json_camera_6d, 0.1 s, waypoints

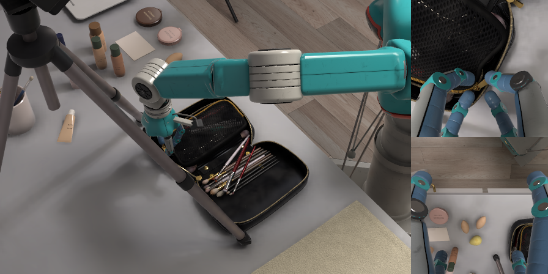R 85 -402 1532, 5 64 77, -19 76 -62, 126, tips 0 -73 123, 72 0 123, 0 72 123, -72 0 123. L -93 20 1449, 6 63 77, 40 70 -60, 22, tips 0 18 123, 16 0 123, 0 -17 123, -18 0 123. Camera 1175, -5 -64 -77
{"right": {"position": [0.085, -0.402, 1.532], "rotation": [0.979, 0.117, -0.165, -0.195, 0.762, -0.617], "gripper": 0.126, "thumb": [0.000, -0.073, 0.123], "index": [0.072, 0.000, 0.123], "middle": [0.000, 0.072, 0.123], "ring": [-0.072, 0.000, 0.123]}, "left": {"position": [-0.093, 0.020, 1.449], "rotation": [0.913, -0.346, 0.215, 0.403, 0.695, -0.595], "gripper": 0.022, "thumb": [0.000, 0.018, 0.123], "index": [0.016, 0.000, 0.123], "middle": [0.000, -0.017, 0.123], "ring": [-0.018, 0.000, 0.123]}}

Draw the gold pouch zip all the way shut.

{"right": {"position": [0.085, -0.402, 1.531], "rotation": [0.979, 0.117, -0.164, -0.195, 0.762, -0.617], "gripper": 0.126, "thumb": [0.000, -0.073, 0.123], "index": [0.072, 0.000, 0.123], "middle": [0.000, 0.072, 0.123], "ring": [-0.072, 0.000, 0.123]}, "left": {"position": [-0.092, 0.020, 1.449], "rotation": [0.913, -0.345, 0.216, 0.403, 0.694, -0.596], "gripper": 0.023, "thumb": [0.000, 0.018, 0.123], "index": [0.020, 0.000, 0.125], "middle": [0.000, -0.018, 0.123], "ring": [-0.018, 0.000, 0.122]}}
